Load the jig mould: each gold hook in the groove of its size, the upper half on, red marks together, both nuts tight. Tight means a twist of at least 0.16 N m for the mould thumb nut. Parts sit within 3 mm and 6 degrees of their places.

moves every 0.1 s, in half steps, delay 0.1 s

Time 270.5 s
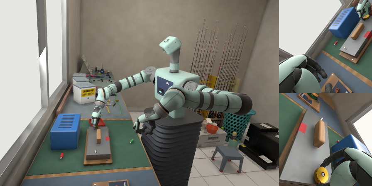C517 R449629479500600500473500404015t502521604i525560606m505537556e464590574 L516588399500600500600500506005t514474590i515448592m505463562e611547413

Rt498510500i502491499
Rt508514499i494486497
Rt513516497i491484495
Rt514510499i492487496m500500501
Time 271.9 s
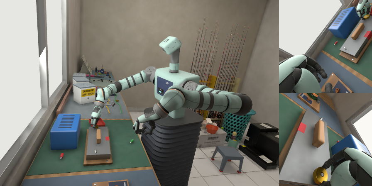C517 R449629478500600500473500404007t503527603i514557606m505537558e464590574 L516589399500600500600500506005t514474590i515448592m505463562e611547413

Rt511492501i498505500
Rt501497501i503503500
Rt490500500i510499500
Rt485505500i515495500
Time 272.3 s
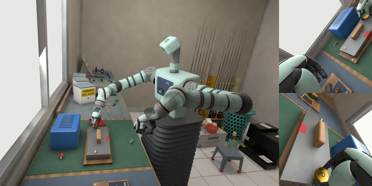C517 R450629479500600500473500404018t512519604i514563606m505537558e464590574 L516588399500600500600500506005t514474590i515448592m505463562e611547413

Rt486508500i514493500
Rt494509500i506492499
Rt504513499i497488498
Rt512516498i492484496
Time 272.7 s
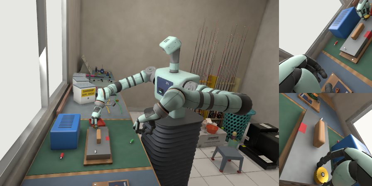C517 R449629478500600500473500404006t498527605i528555605m505537558e464590574 L516588399500600500600500506005t514474590i515448592m505463562e611547413

Rt515511499i492487496
hold
Rt514510497i492487495
Rt514511497
Rt515512495i492487494
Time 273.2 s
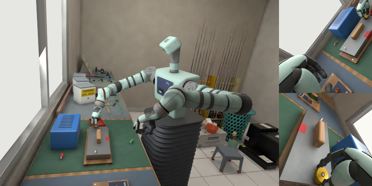C517 R449629478500600500473500404004t500529604i525553606m505537558e464590574 L516588399500600500600500506005t514474590i515448592m505463562e611547413

Rt516513495
Rt517514495i493486494
Ri494485494
Ri494484495
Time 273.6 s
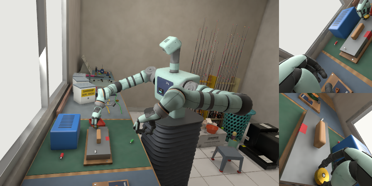C517 R450629478501600500474500403006t500527602i520555605m505537558e464590574 L516588399500600500600500506005t514474590i515448592m505463562e611547413

Rt514514496i495484495
Rt512507498i498490497
Rt511496501i498500500
Rt512491501i498506500
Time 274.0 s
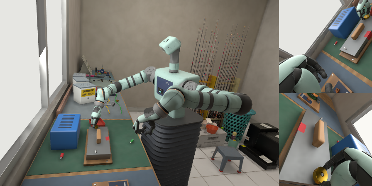C517 R449629478500600500473500404008t503527603i513558605m505537558e464590574 L516588399500600500600500506005t514474590i515448592m505463562e611547413

hold
Rt505497500i500503500
Rt500499500i501501500
hold
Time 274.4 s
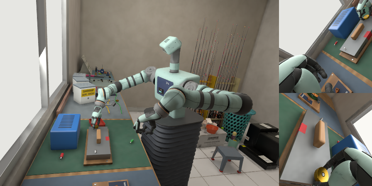C517 R449629479500600500473500404019t514519604i512563606m505537558e464590574 L516588399500600500600500506005t514474590i515448592m505463562e611547413

Rt500500501
Rt500499500i500499500m500499502
Rt499498501m500499504
Rt499500500
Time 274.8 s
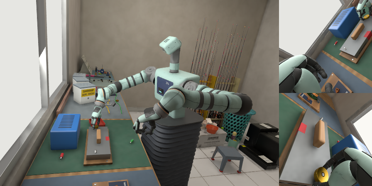C517 R449629478500600500473500404019t514518604i513563606m505537559e464590574 L516588399500600500600500506005t514474590i515448592m505463562e611547413

Rt499504500i500494500
Rt500505500
Rt500505500i500494500
Rt500504500i500499499
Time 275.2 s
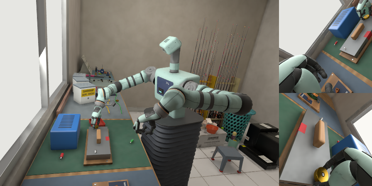C517 R449629478500600500473500404014t513521605i513560606m505536562e464590574 L516588399500600500600500506005t514474590i515448592m505463562e611547413

Rt500507498i501489497
Rt502522492i504475491m500500498
Rt504534483i506463482m500500497
Rt505537481i507461479
Rt505536481i505462479m500500497
hold
Rm500500497
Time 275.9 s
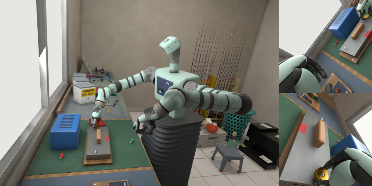C517 R449629478500600500473500404010t512524604i513558605m505536558e464590574 L516588399500600500600500506005t514474590i515448592m505463562e611547413

hold
hold
Rm500500498
hold
hold
Rm500501498
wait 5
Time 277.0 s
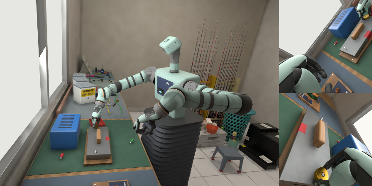C517 R449629478500600500473500404011t512524604i513558605m505538553e464590574 L516588399500600500600500506005t514474590i515448592m505463562e611547413

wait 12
R500496502500502500500
R500496502500504500500
R502496502500506500500
R502496502500508500500
R500496502500508500500
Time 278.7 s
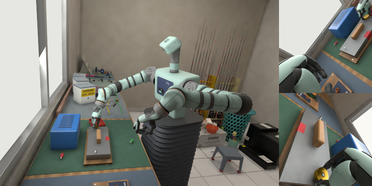C517 R449629478500600500469500405011t511524604i514558605m505538553e464590574 L516588399500600500600500506005t514474590i515448592m505463562e611547413

R500496504500508502500
R502496504500508502500
R500496504500508500500
R500496504500508500500
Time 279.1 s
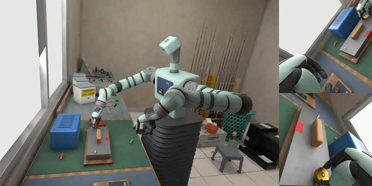C517 R449629478500600500464500407011t510524604i514558605m505538553e465591574 L516588399500600500600500506005t514474590i515448592m505463562e611547413

R500496504500508500500
R500496504500508500500
R500496504500508500500
R500496504500508500500
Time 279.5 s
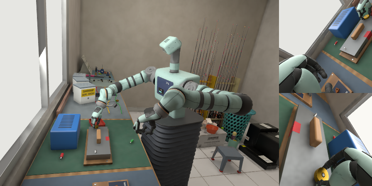C517 R450629478500600500459500409010t509524604i514558605m505538553e465591574 L516588399500600500600500506005t514474590i515448592m505463562e611547413

R500496504500510500500
R500496504500510500500t511536481
R500496504500508500500
R500496504500508500500
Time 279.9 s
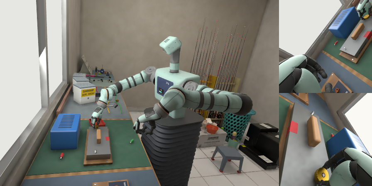C517 R450629478500600500453500412010t508525604i515558605m505538553e465591573 L516588399500600500600500506005t514474590i515448592m505463562e611547413

R500496504500508500500
R500496504500508500500
R500496504500506502500
R500496504500506502500t513536480i505462479
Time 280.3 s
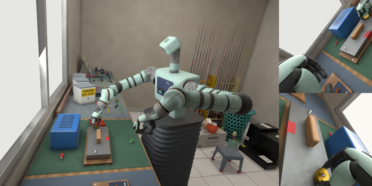C517 R450629478500600499449499414010t508525604i515557605m505538553e465592573 L516588399500600500600500506005t514474590i515448592m505463562e611547413

hold
R498496504500504500500
hold
R500496504500504500500
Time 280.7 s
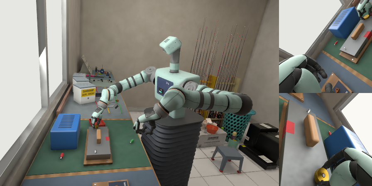C517 R450629478500600499448499415010t507524604i515557605m505538553e465592573 L516588399500600500600500506005t514474590i515448592m505463562e611547413

Rt515537480
R498496504502504500500
R500496504502506500500
R500496504500506500500
